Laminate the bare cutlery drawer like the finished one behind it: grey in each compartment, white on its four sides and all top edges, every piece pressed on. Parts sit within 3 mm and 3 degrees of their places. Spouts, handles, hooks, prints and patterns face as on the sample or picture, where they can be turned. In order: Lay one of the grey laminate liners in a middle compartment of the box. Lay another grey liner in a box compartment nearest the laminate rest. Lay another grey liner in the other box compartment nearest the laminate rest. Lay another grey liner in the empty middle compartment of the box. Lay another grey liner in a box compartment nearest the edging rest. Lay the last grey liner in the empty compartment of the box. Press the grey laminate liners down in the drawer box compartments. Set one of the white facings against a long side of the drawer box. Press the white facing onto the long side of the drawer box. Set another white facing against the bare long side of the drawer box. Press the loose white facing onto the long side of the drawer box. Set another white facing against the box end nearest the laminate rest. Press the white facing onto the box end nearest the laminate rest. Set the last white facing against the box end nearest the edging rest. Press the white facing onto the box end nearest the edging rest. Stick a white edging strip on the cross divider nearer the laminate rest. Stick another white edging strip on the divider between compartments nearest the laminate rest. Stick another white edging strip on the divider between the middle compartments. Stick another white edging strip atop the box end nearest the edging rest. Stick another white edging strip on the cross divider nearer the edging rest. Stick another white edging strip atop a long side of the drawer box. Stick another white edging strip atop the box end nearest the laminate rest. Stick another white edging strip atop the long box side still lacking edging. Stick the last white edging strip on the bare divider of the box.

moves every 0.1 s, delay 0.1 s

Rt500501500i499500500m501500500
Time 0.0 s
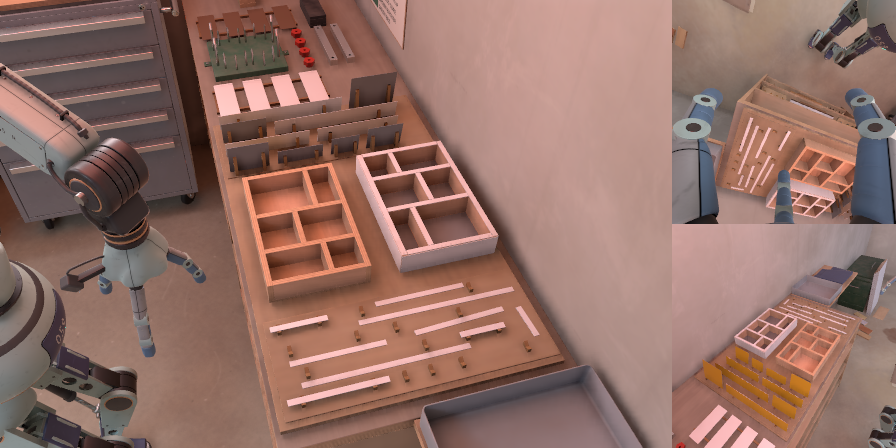C546 R427694397499600500486500599142t500418647i571541647m429541647e354610438

R501501498500505500500t500512500i490494500m510494500
R503502495500513500500
R505503492500523500500t500511499i491495499m509495499
R507504489500530500500t500507499i491495499m509495499
R508502488500533500500t500506500i490495500m510495500
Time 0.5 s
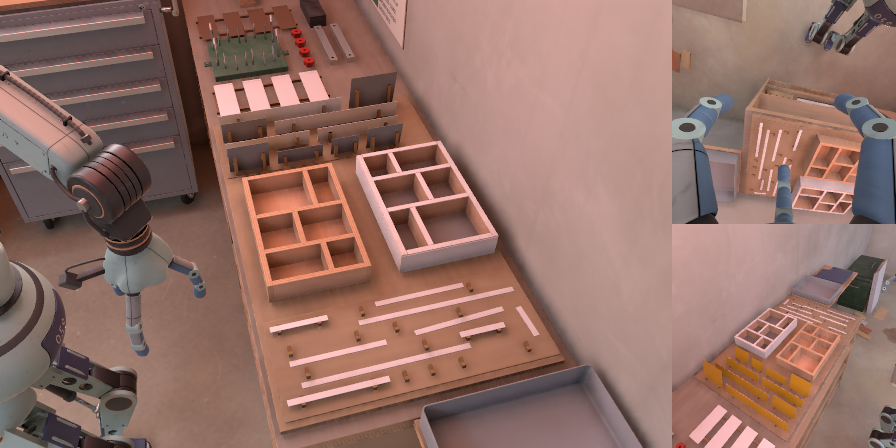C546 R429695395499600500511500599122t500431647i560534647m440534647e356611437

R508499487500534500500t500505500i490494500m510494500
R508501487500534500500t500506500i489494500m511494500
R508507488500534500500t500507500i490494500m510494500
R508515488500535500500t500508500i490494500m510494500
R507522488500535500500t500508500i490494500m510494500
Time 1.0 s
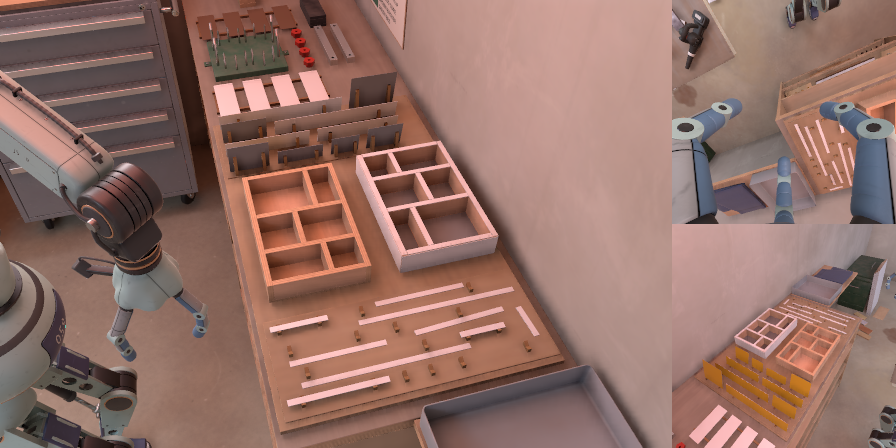C546 R433697388499600500568500573092t500441646i545526647m455526647e361613433

R507532489500532500500t500508500i490494500m510494500
R507544490499529499500t500509500i490494500m510494500
R506552492499524499500t500510500i490494500m510494500
R504554494500517500500t500512500i490494500m510494500
R503555495500512500500t500512500i489494500m511494500
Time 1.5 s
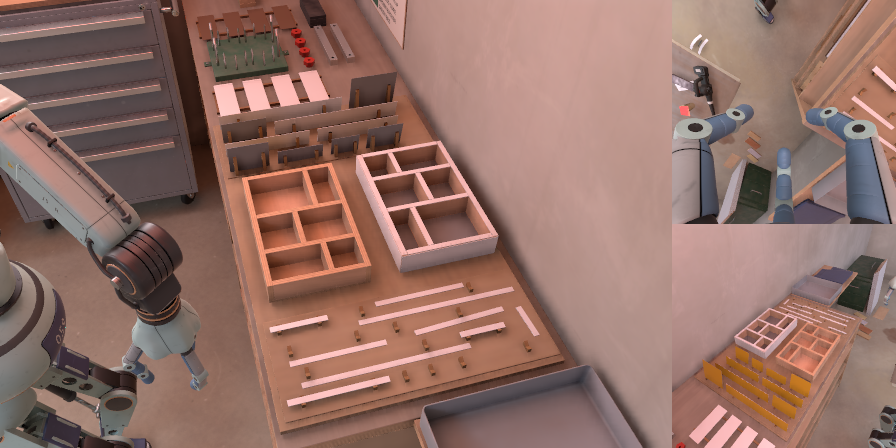C546 R436719382499600500596501528061t500455647i530518647m470518647e370617427

R502554496500509500500t500512500i491495500m509495500
R502545497500507499500t500512500i495497500m505497500
R501533498500505499500t500512500i497498500m503498500
R500519499499503500500t500503499i495497498m505497498
Rt500509496i485491493m515491493
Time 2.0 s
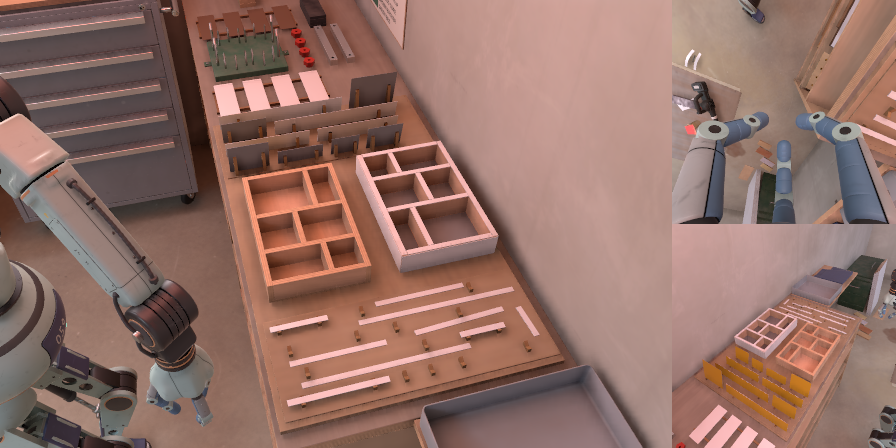C546 R437743381499600500599501514032t500474646i520512647m480512647e382626420

Rt500503499i496498498m504498498
Rt500510497i491495496m509495496
Rt500500503i508505504m492505504
Rt500500501i501500501m499500501 B501501500
Rt500497503i508505504m492505504 B502503501
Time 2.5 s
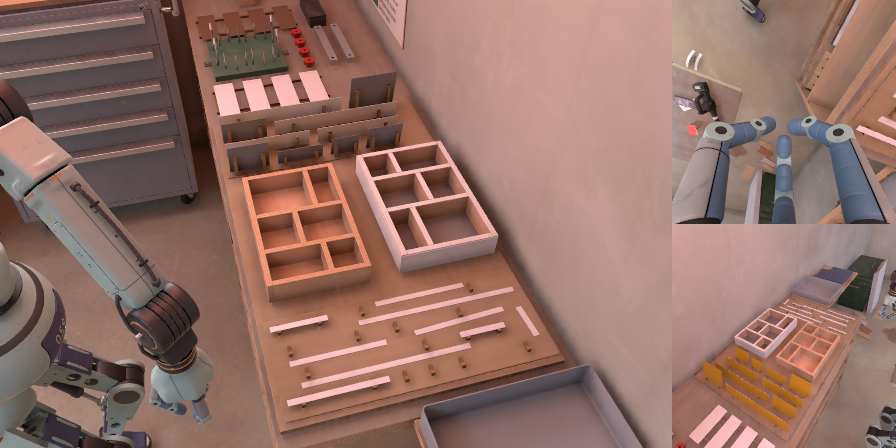C546 R437743381499600500599501514021t500479646i515509645m485509645e382626420

R501500500 B504507501
Rt500499501 B506511501
B508514502
R500500501 B509517503
B511520503
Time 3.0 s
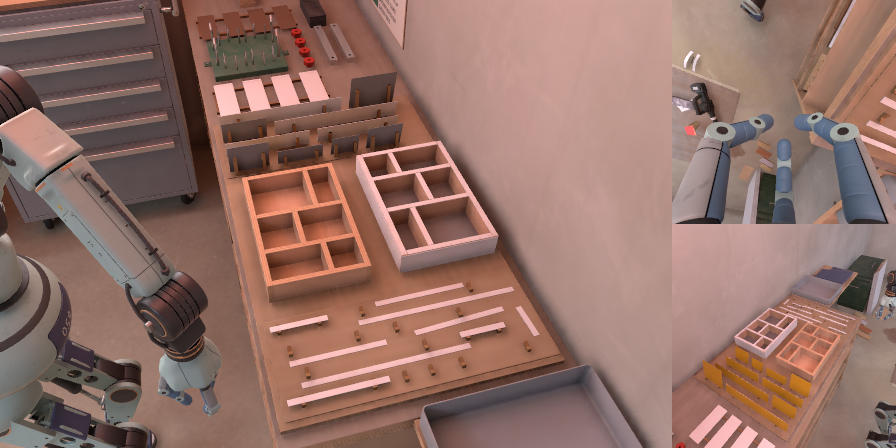C546 R440743387499600500599501515029t500477647i519511647m481511647e384626425

B513523503
B515526504
B516529505
B517530505
B518532505
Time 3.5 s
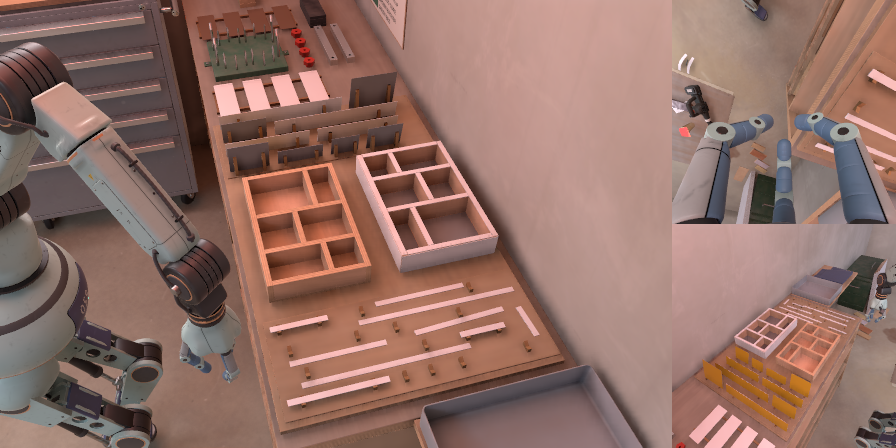C546 R446743403499600500599501516029t500477647i519512647m481511647e389626439

B519535505
B520537505
B521538505
B522538506
B522538506
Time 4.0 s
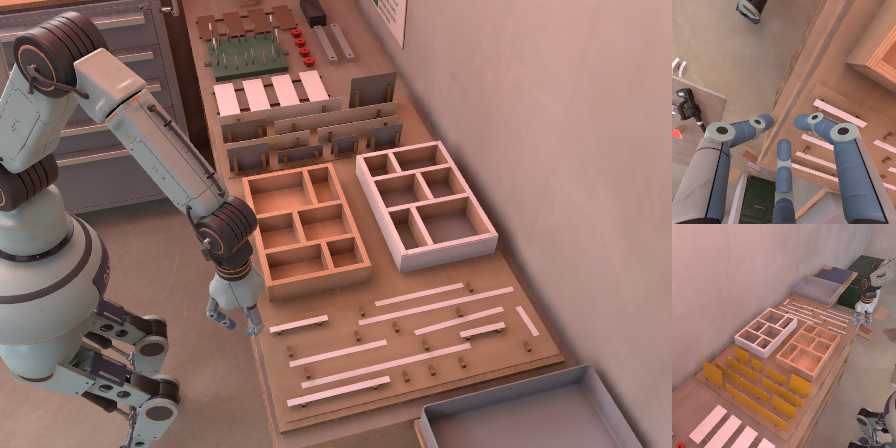C546 R454743426499600500598501518029t500477647i519512647m481511647e397626461

B522539506
B522540506
B521539506
B521538506
B521537505
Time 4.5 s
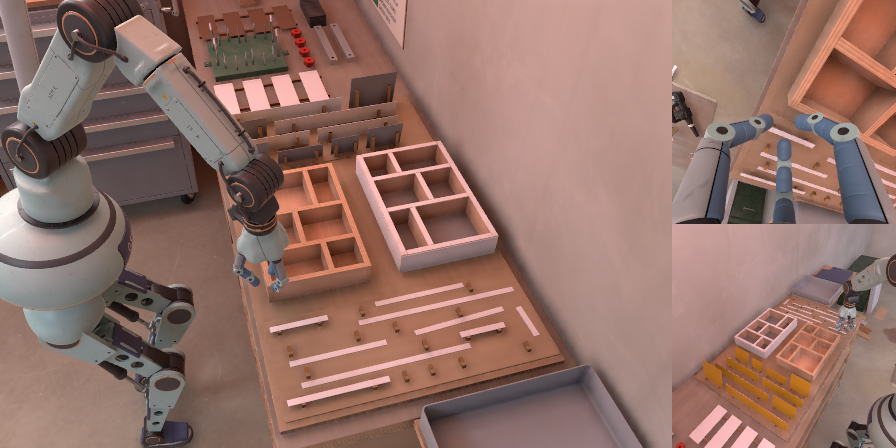C546 R463743452499600500598501520029t500477647i519512647m481511647e405626485

B520536505
B520535505
B519534505
B518532505
B516529505
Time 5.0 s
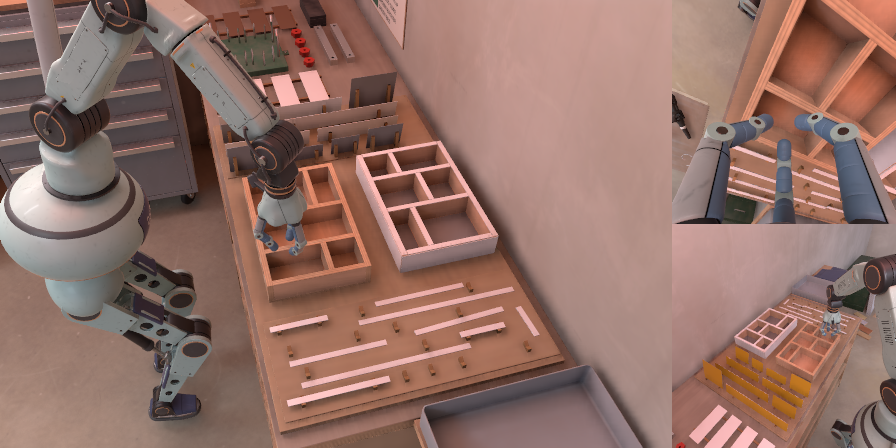C546 R471743474499600500598501522029t500477647i519512647m481511647e412626507

B514526504
B513523503
B512521503
B510518503
B508514502
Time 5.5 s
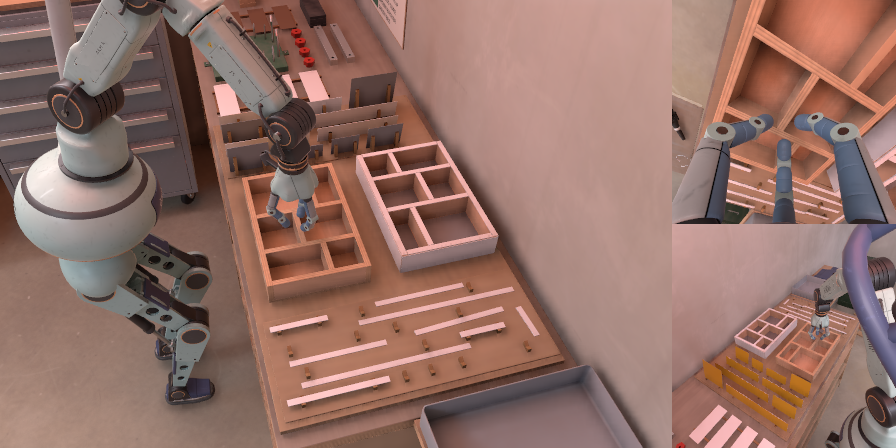C546 R476743490499600500597501523029t500477647i519512647m481511647e417626523

B506511501
B504508501
hold
hold
hold
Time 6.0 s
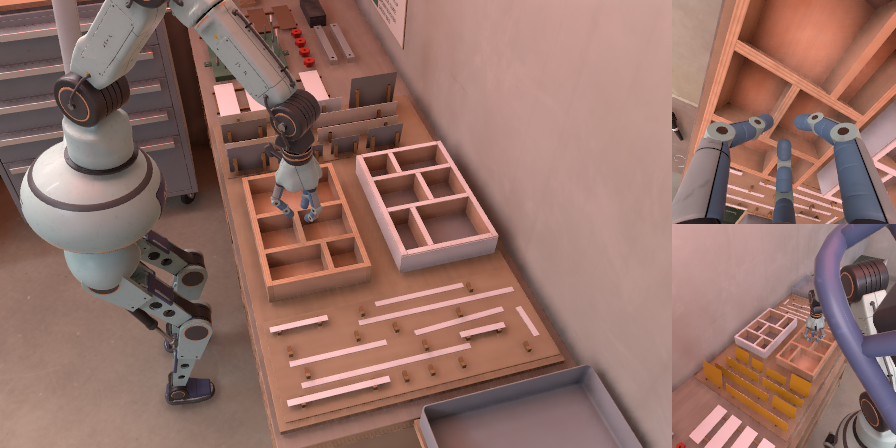C546 R477743496499600500597501524029t500477647i519512647m481511647e418626529

hold
hold
R500510500
R500520499
R500523499501500500500
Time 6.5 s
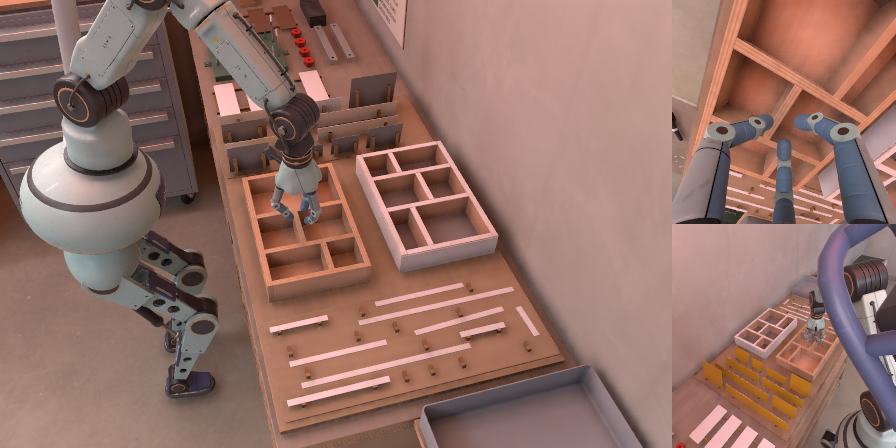C546 R477747495499600500597501524029t500477647i519512647m481512647e420628528

R499522499
R497518499
R496513499
R493507498
R490503498
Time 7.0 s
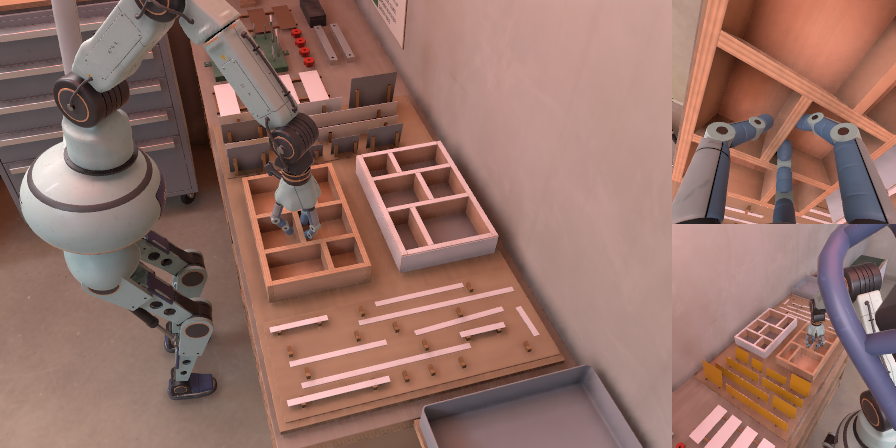C546 R475755495499600501597501524030t500477647i519513647m481513647e423631526

R489500497
R489500497i501496499m499496499
R492500498
Ri501494499m499494499
hold
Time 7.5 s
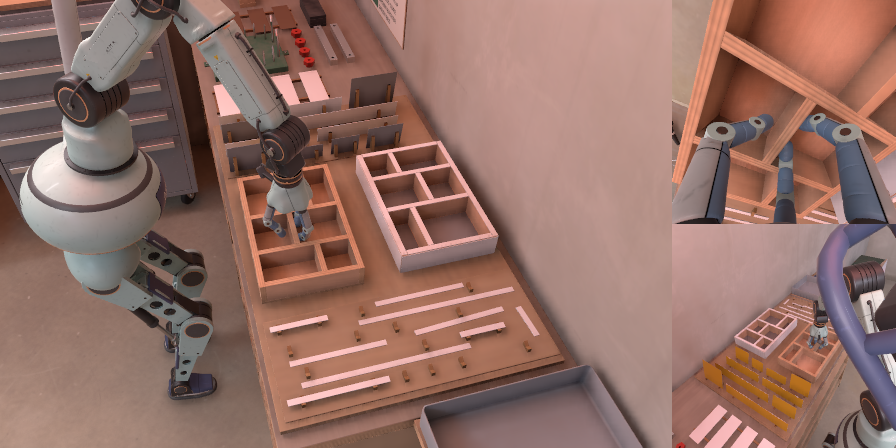C546 R472755494500600500597500524031t500477647i520513647m480513647e422630525

Ri500495499m499495499
hold
Rm500497500
Rt500506500i496497500m499499500
R501494501i496498500m500501500
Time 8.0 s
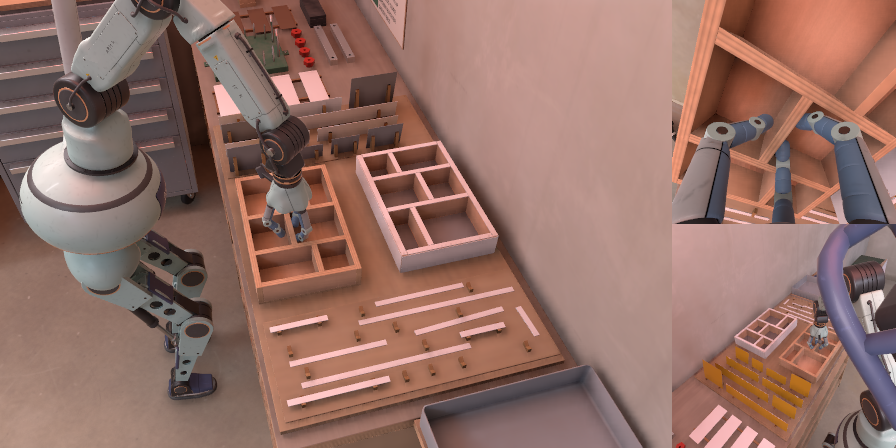C546 R472755494499600501597501524029t500478647i520510646m480510646e422630525

R501487501500499500500m500502500
R499479504500496499500t500502499m503500499
R496474510500492499500t500507496i492496496m510495496
R489472522501484498500t500512494i486493493m516491493
R483473533502474497500t500512495i485492492m516491493
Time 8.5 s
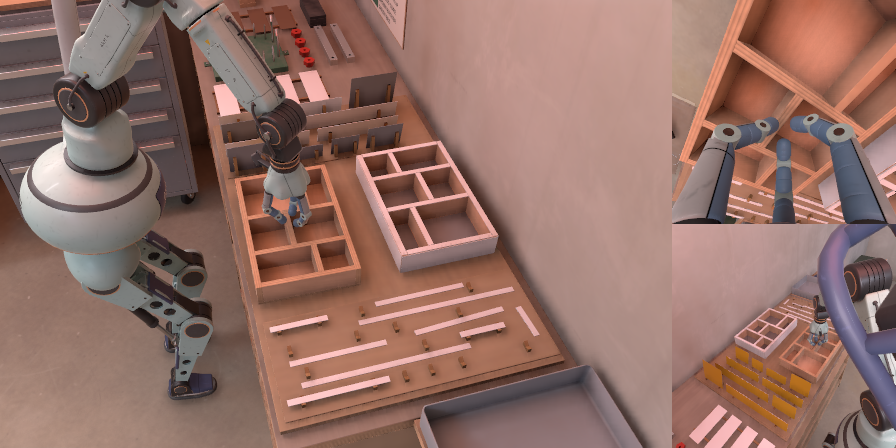C546 R470744499501600501593499537009t500489644i511506643m488507643e414623531

R480477539502470497500t500495503i504503503m495503503
R480482539503469497500t500491504m493504505
R480489539503469498500m493504505
R480495539504468498500i504502502
R480498538504468498500
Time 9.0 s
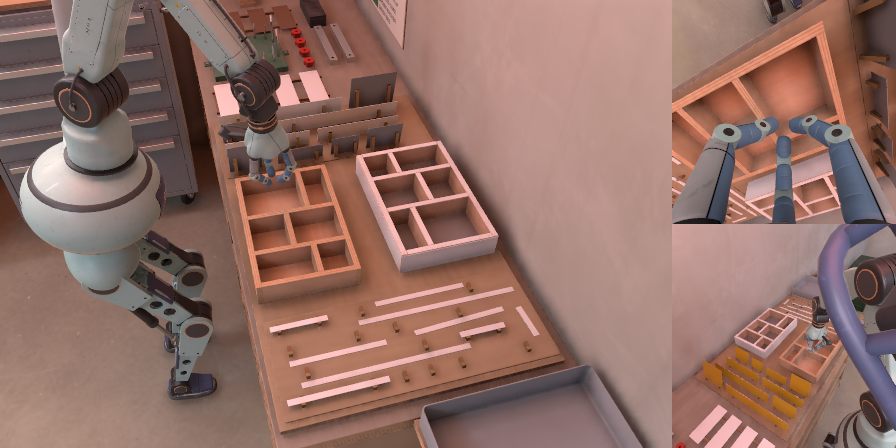C546 R460736518504600506562492578017t500484646i514508646m485508646e401615540

R481499538504469499500
R481500538505469499500
R481501537505468499500
R481500538505468500500
R481499539505470500500
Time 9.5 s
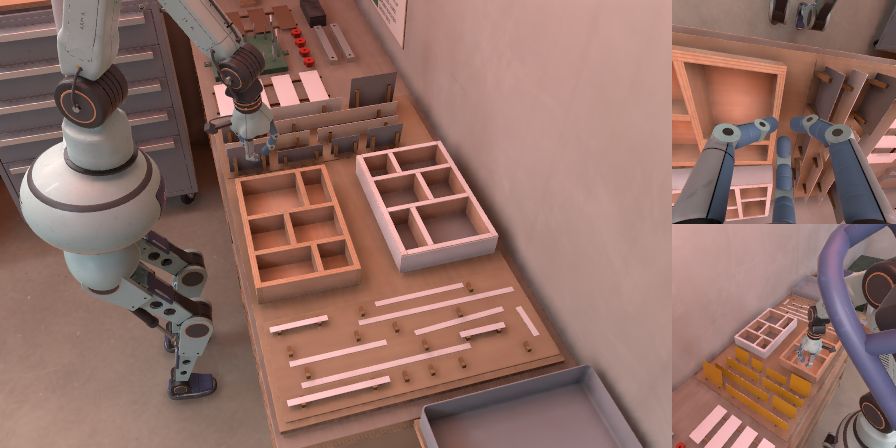C546 R449736541499599517502483599018t500483646i514508646m485508647e392611546

R483499533504476500500
R487499525503483500500
R493500513502491501500
R498500504
hold
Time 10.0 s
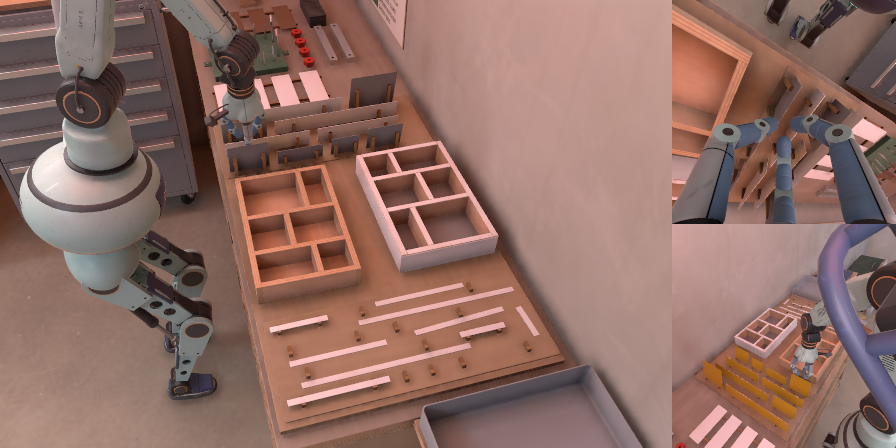C546 R443736552494598520475479595018t500483646i514508646m485508647e389610548

hold
hold
R500507503
R499514505499499500500
R499516504
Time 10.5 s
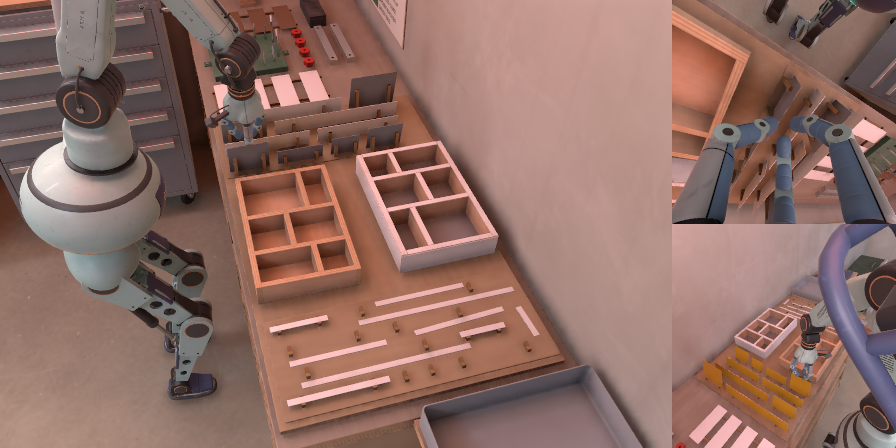C546 R443737553494598520475479595018t500483646i514508646m485508647e390610548

R499514502
R499511501
R499509501
R499506501
hold
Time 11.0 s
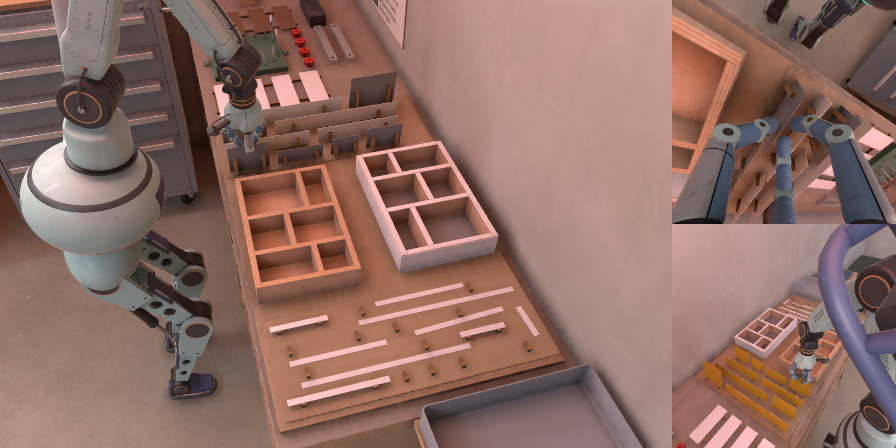C546 R443744554493598520475479594018t500483646i514508646m485508647e395612548

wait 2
Rt500504500i496498500m505498500
hold
Rt500504500i496498500m505497500
Rt500504500i496497500m505497500
Rt500504500i496497500m505497500
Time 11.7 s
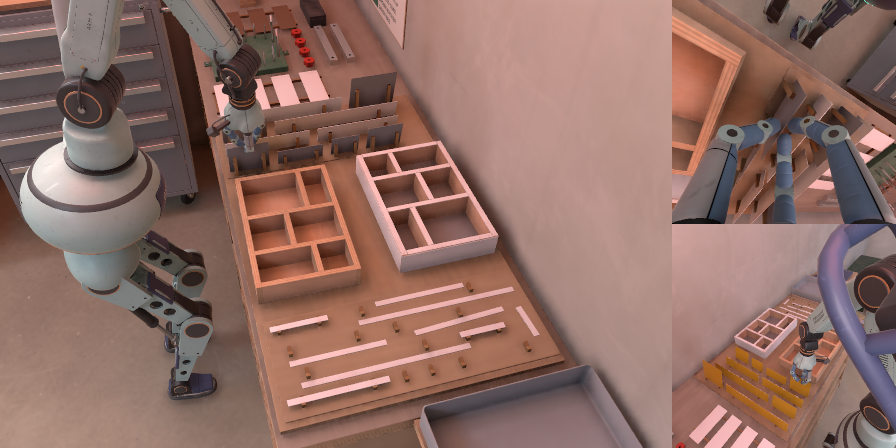C546 R443744554494598520475479594009t500488646i511506647m490506647e396612548

Rt500504500i496497500m505497500
Rt500499500i495497500m505497499
Rt500501500m502499499
Rt500505498i495497497m505497497
Rt500509496i492495494m509494494
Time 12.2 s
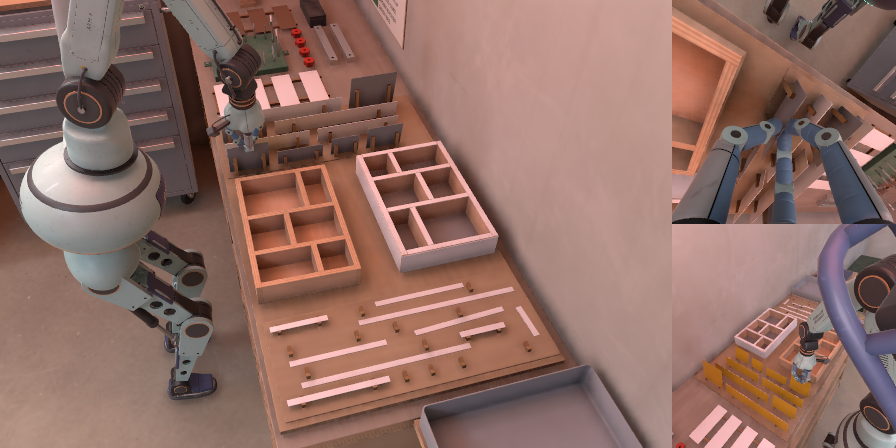C546 R443744554494598520475479595002t500489647i507504648m493504648e396612548

Rt500510495i489494492m512493492
hold
Rm512493493
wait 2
R501489498
R502479496
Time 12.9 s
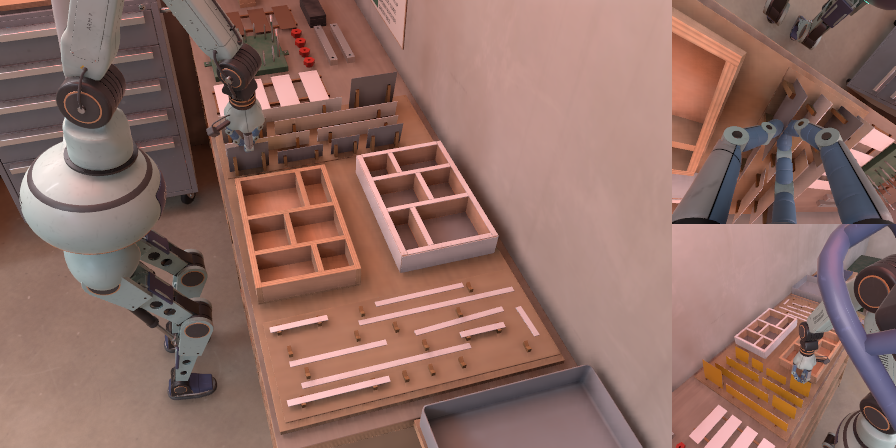C546 R443744554493598520475479594000t500491646i506504646m494504647e396612548

R501472494
R501470494
R502469494
R503469493499500500500
R506469489497499499500
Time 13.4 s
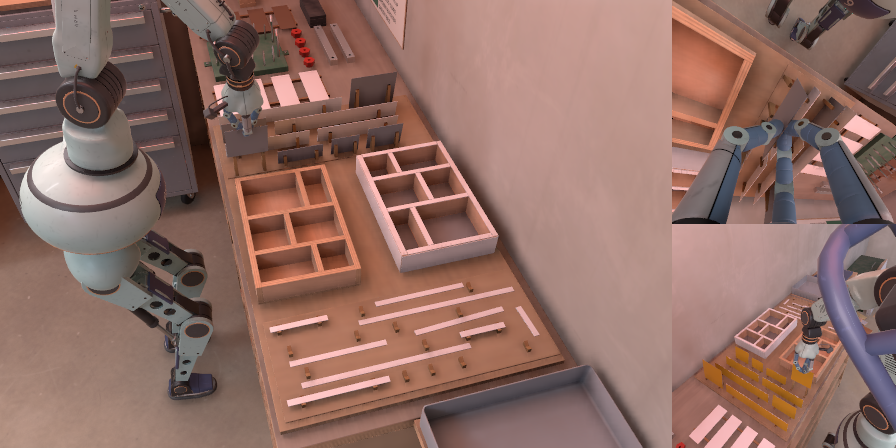C546 R444726551494598519475480595000t500491646i506504646m495504647e382609549

R509470485493497498500
R514479481488496496500
R518491478485495495500
R521497476484494494500
R520499475484494493500
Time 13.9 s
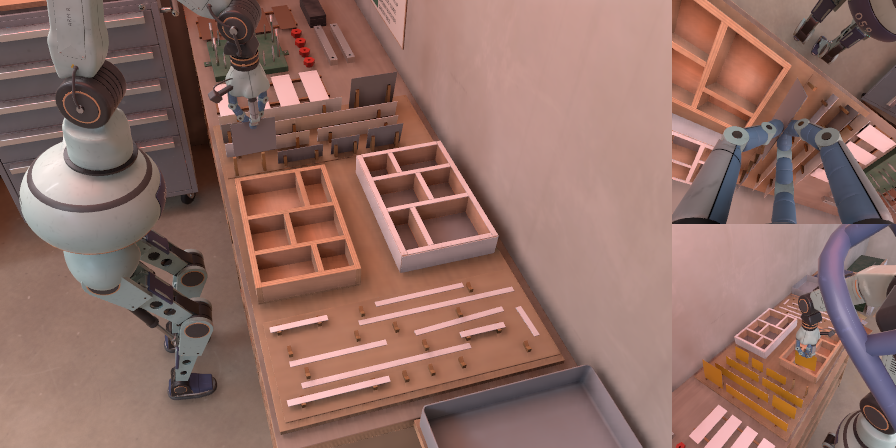C546 R451717541499600500468499595000t500491646i506504646m495504647e378608549

R520500475483495493500
R519501475483495493500
R519503476484494492500
R518505476484494492500
R518506476483495491500
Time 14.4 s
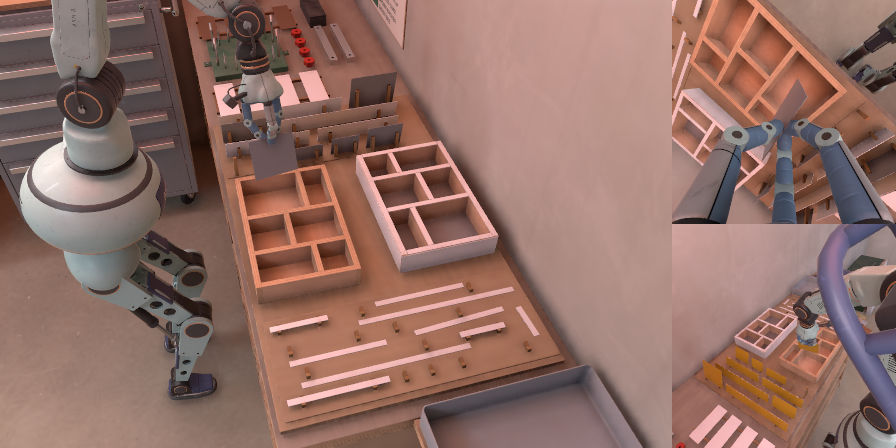C546 R461718526513595472460531586000t500491646i506504646m495504647e381608549

R518508476483495491500
R518513477484494491500
R518519476485494491500
R518527476486495491500
R517533477487495492500
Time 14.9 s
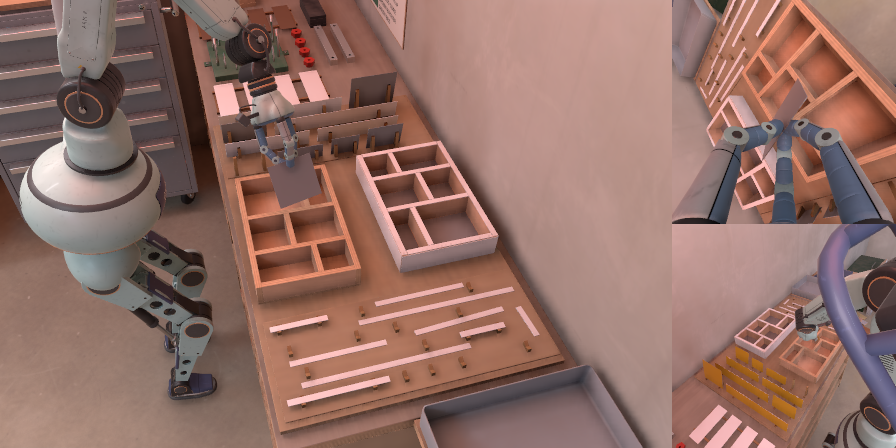C546 R472724512531580448459561568000t500491646i506504646m495504647e391611549

R513531483490496494500
R508524489494497496500
R503512495497499497500
hold
R499501500
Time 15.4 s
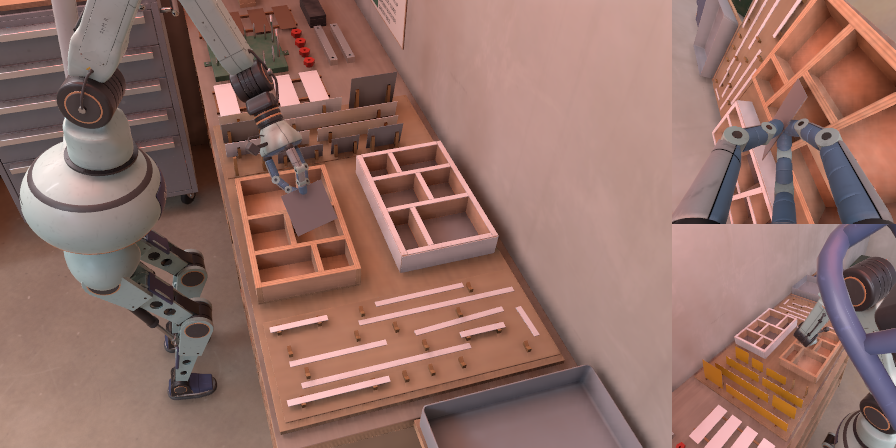C546 R477735505540569440461572558000t500491646i506504646m495504647e407617548

hold
hold
hold
R499505499500499499500
R499510499500498499500
R501511499500500499500
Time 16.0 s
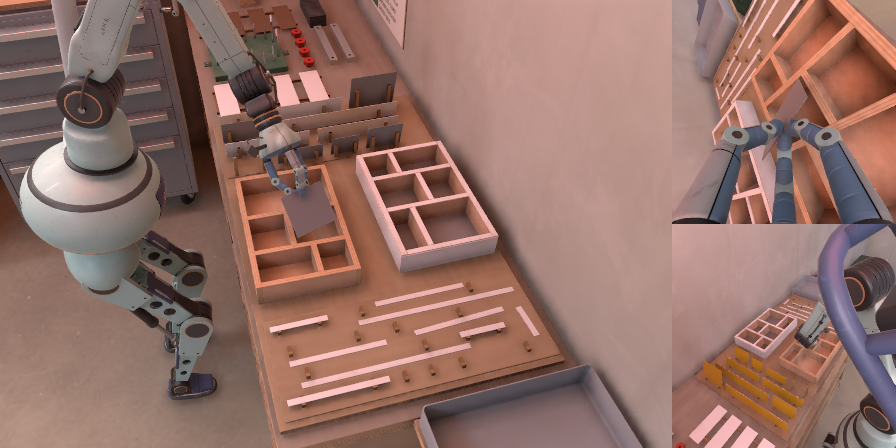C546 R477738505541569441461572557000t500491646i506504646m495504647e409618548

R503510499500503499500
R507507499500509500500
R510503499500514500500
R512501498500517500500
R511503498500517500500
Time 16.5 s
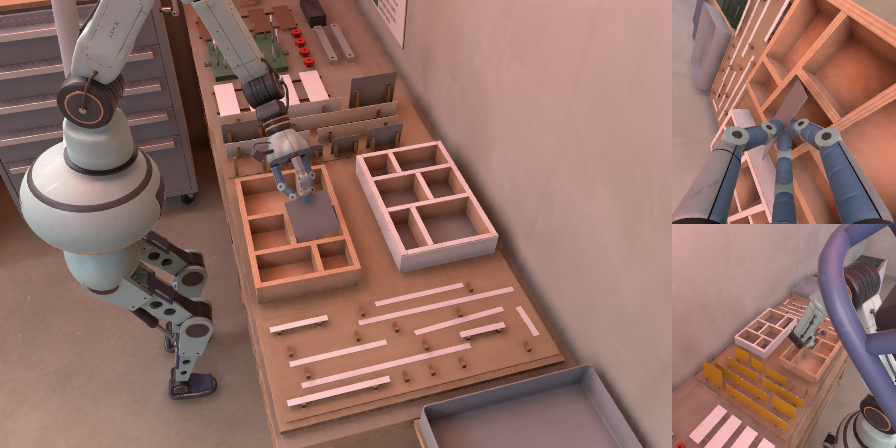C546 R480741504532569435471573562000t500491646i506504646m495504647e415622548

R510507498501514500500
R508511498500511500500
R505517497500506500500
R503520497500502500500
R501517497
